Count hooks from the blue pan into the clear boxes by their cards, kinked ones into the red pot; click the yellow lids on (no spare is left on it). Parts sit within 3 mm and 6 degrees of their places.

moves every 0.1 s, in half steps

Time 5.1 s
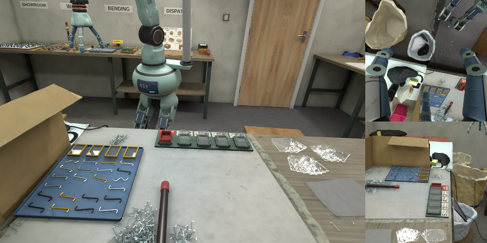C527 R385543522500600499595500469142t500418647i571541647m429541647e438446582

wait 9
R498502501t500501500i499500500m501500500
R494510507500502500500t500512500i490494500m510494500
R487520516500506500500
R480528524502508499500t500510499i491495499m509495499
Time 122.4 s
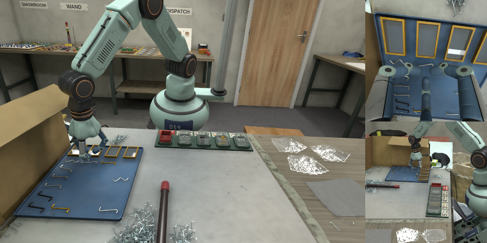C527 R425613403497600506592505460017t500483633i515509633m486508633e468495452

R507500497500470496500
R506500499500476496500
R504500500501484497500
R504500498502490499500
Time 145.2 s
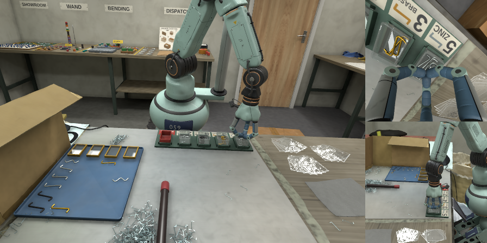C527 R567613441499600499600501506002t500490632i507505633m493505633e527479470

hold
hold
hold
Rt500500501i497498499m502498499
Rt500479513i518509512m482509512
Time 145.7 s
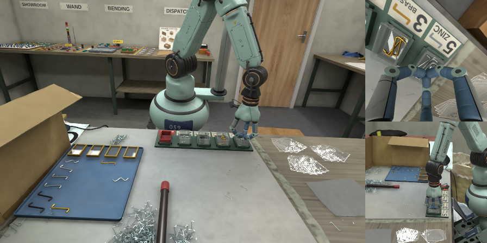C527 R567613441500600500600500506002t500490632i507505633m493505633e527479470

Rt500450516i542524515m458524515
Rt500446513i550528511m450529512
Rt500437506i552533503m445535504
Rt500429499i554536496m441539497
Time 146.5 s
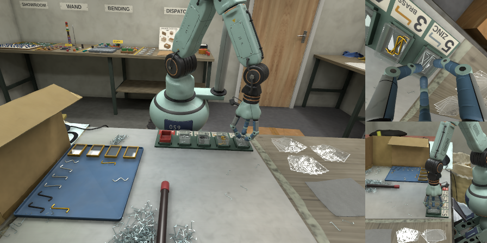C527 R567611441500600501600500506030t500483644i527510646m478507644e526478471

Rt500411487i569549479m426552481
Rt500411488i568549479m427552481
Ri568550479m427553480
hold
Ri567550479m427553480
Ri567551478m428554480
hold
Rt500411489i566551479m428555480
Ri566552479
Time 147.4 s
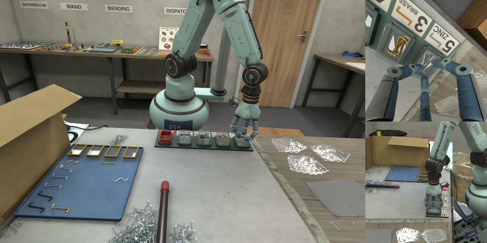C527 R566611441500600500600500506029t500485644i527511646m478509645e526478471

Rm429555480
Ri566553478m429556479
Ri565553478
Ri565553478m430556479
Ri565553478m430557479
Ri564553478
Ri564554478
Rt500409488
Rm431557479
hold
Ri564554477
Rm431557478
Rt500408488i563554477
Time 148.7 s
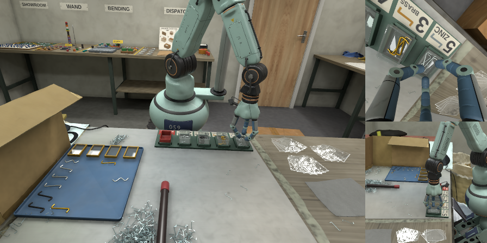C527 R566611441500600500600500506029t500487644i527514646m478511645e525478472

Rm431557478
Ri563554477
Ri563554477m432557478
Rm432558478
Ri563554477
hold
Ri563554477
hold
hold
hold
Ri563554477
Rm432558478
Ri562555477
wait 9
R509510501m433558478
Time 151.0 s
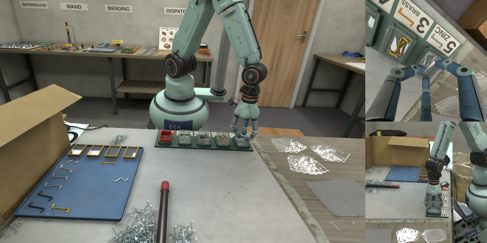C527 R566611441500600500600500506029t500489645i527516646m478512646e525478472

R509492501
R496470495
R474450485498500496500
R439456474500504496500
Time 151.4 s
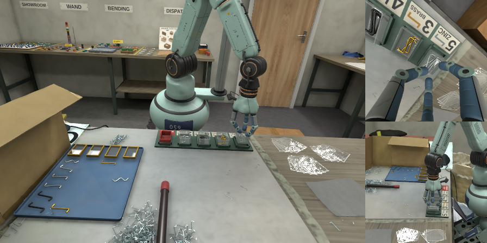C527 R562603439500600500600500505029t500498643i527524647m479521647e521475475

R403480461501506497500t500399489i563546476m432550476
R383496455500508500500i563544476
R379502452500508500500i563543477m431547477
R380504454500508500500i564542477m431546477
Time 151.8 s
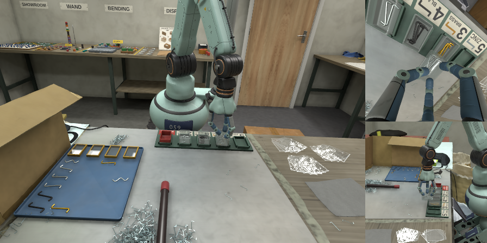C527 R537602429502600500600498500030t500499643i527525647m479522647e510472477

R377504453498508501500i564541477m430545477
R375506454498510501500t500397490i565540477m430544478
R377504453499510503500m429543478
R378504450499508503500i565539477
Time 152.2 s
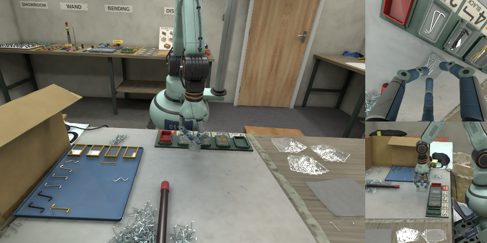C527 R513603420503600500600497493030t500499644i527525647m479522647e503473474

R376502451500508500500i566538477m428542478
R377502453500508500500t500398490m428541478
R377502453499508503500i567537477m427541478
R376504451499508503500i567537477m427540478
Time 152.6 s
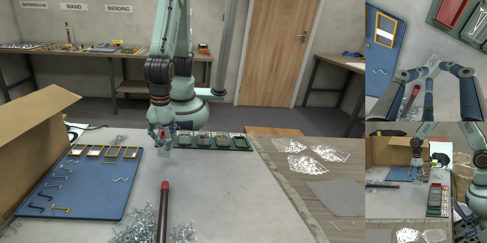C527 R487603409503600500599497488030t500498644i527524647m479521647e495476467

R376504451500510500500i567536477
R376504451500510500500t500399489i568536477m426539478
R378502450498508501500i568535477m426538478
R379506452498508501500m425538478
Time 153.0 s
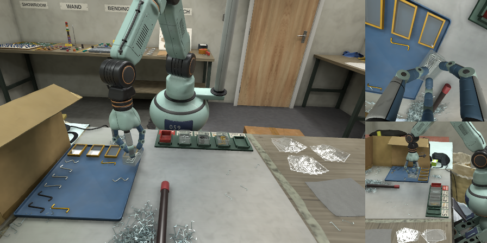C527 R456603397504600499598496480029t500498644i527524647m479521647e484484459

R379512452500508500500i569534477m425537478
R390522456500508500500i569533477m425536478
R404530463499508503500t500400489i570533477m424536478
R429530472499506503500t500401490i570532478m424535479
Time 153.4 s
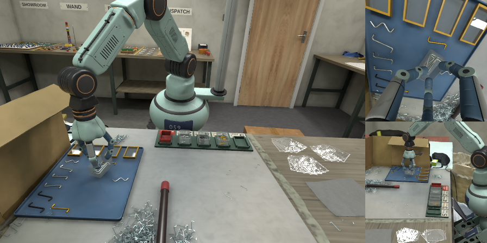C527 R434608388505600499597495475029t500497645i527523647m479520646e471496450

R453526481498504501500i570534478
R476516489i570533478m423535479
Rm424536478
R500502500i571533477m423536478
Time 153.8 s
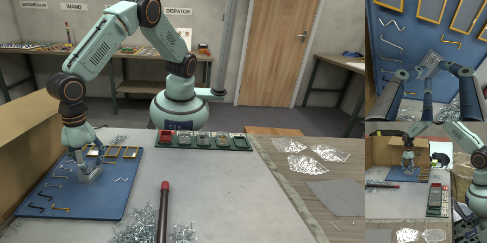C527 R429611386505600499596495474029t500496645i527522647m479519646e467501447

Rt500403489i571533477m423536478
Rt500404490i571532478m423535479
hold
Ri572531478m422535479
Rm421534478
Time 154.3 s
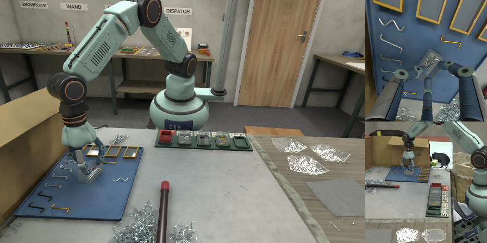C527 R429611386504600498596495474029t500494645i528520647m479517646e467501447

Rt500406489i573531477
Rt500407489m420534478
Ri573532477m420534478
Rt500409490
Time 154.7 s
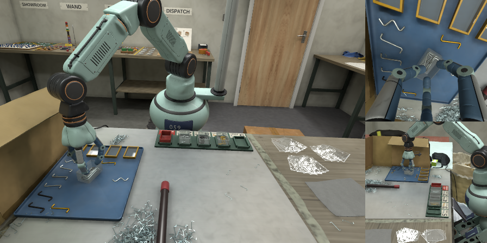C527 R429611386504600498596495474029t500491645i528517647m479514646e467501447

Rm420535478
Rt500411490
Rt500412490
Rm419536478
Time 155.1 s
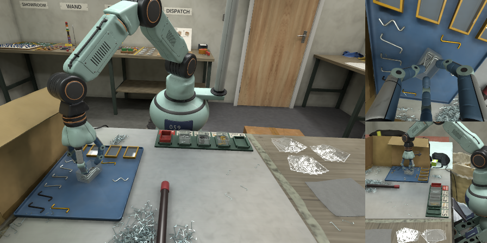C527 R429611386504600498596495474029t500489645i528515647m479513646e467501447

Rt500413490
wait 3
Rt500415491
Ri572537478
Rt500416491
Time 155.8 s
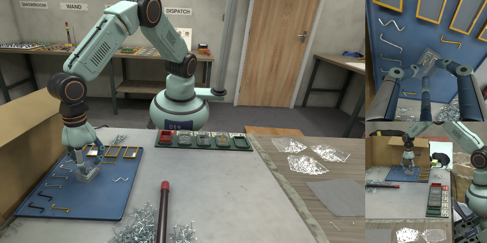C527 R429611386504600498596495474029t500488645i528514647m479511646e467501447

Ri572538478
hold
Rm420538478
Ri572539478
hold
Ri571540478
Rm420539478
hold
Ri571541478
Rm420540478
hold
Ri570541478m421540479
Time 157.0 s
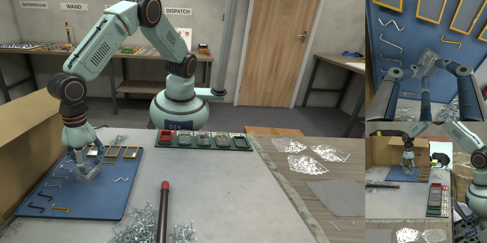C527 R429611386504600499596495474029t500487644i528514647m479511646e467501447

Rt500417492i570542478
hold
hold
Ri570542478m421541479
Ri570543478
hold
Ri569543478
hold
Rm422541479
Ri569544478
Rm422542479
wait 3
Ri568545478
hold
hold
Rm423543479
Ri568545478
Ri568546478
hold
hold
Ri567546478
hold
Rm423543479
Ri567547478
Rm423544479
hold
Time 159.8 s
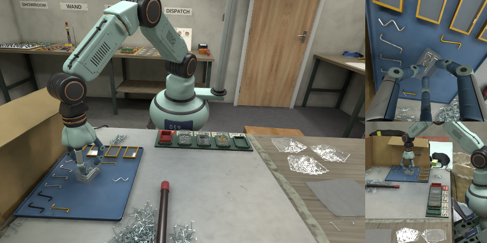C527 R429612386504600499596495474029t500488644i527514647m479511646e467501447

hold
Rt500416492
hold
Ri567547478m424544479
hold
Ri566548478
hold
hold
hold
Rm424545479
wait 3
Ri566548478
hold
Ri566549478
hold
Rt500458500i511511491m482512492
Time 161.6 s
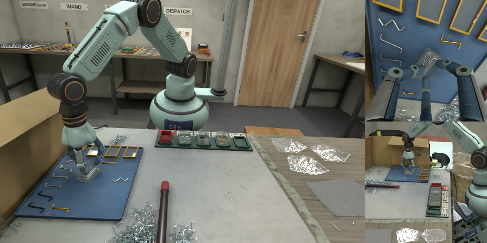C527 R429611386504600499596495474029t500488643i527515647m479512646e467501447

Rt500475493i502503487m491506487
Rt500480491i501502487m494505488
Rt500494495i495502495m504504496
Ri491495497m509496498
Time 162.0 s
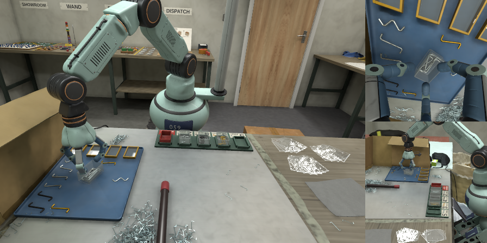C527 R429611386504600499596495474049t500467635i528516634m472515634e467501447

Rt500505498i491494499m511494499
Rt500505499i489493500m510494500
Rt500506500i494496500m505498500
Rt500509500i495497500m504498500
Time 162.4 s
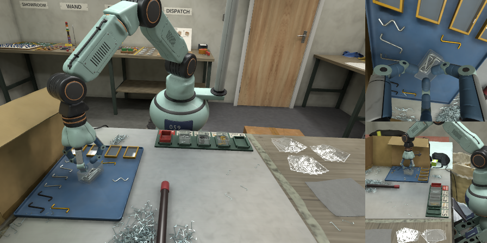C527 R429611386504600499596495474023t500476633i516509633m485508633e467501447

Rt500501499i498499498m502499498
Rt500502498i495497497m506497497
Rt500504500i498499500m501499500
Rt500504501
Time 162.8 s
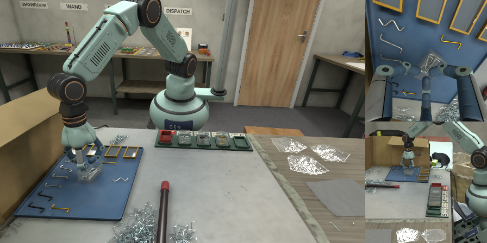C527 R429611386504600499596495474016t500480632i513507631m488507631e467501447

Rt500504501
Rt500501499i498499499m502499499
Rt500502500i500501500m500501500
Rt500501500
Ri501501501m499501501
hold
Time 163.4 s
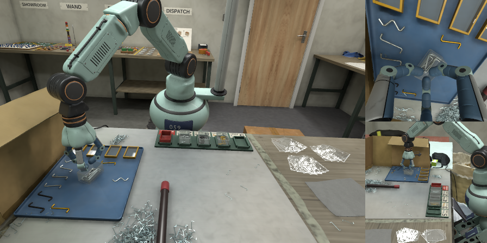C527 R429611386504600499596495474013t500485633i512508633m488508632e467501447

hold
R500488500500504500500
R499478498501510502500
R501482497501520502500
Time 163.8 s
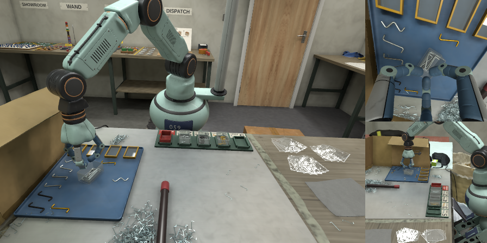C527 R429609386504600499595496468013t500485633i513508633m488508633e468500448

R503490497503528501500
R503494497503534501500
R503496497501536502500
R505496496502536504500
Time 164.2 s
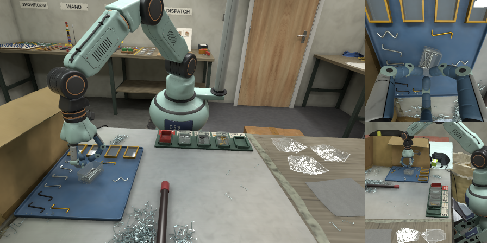C527 R430607385502600499584497445013t500485633i513508633m488508633e468499448

R505496496502534504500
R502496495501532502500
R503496497501530502500
R501498497501524502500
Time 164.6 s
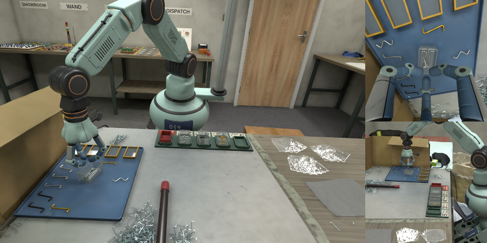C527 R431606385500600500568499427013t500485633i513508633m488508633e470499448

R501498497501514502500
R500500500500506500500
R500500500
hold
hold
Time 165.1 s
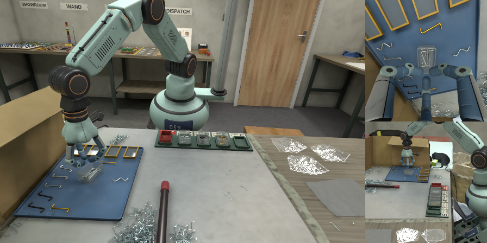C527 R431606384500600500565500424013t500485633i513508633m488508633e470499448

Rt500494503i498498501m502498501
Ri505502503m495502503
hold
Rt500495501i505503503m495503503
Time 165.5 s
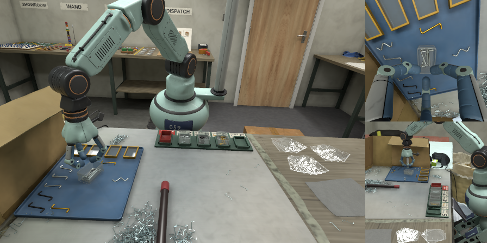C527 R431606384500600500565500424022t500479635i516509635m484509635e470499448

Rt500496501i505503503m495503503
Rt500496501i505503503m495503503
Rt500496500i505503502m495503502
Rt500496500i505503502m495503502
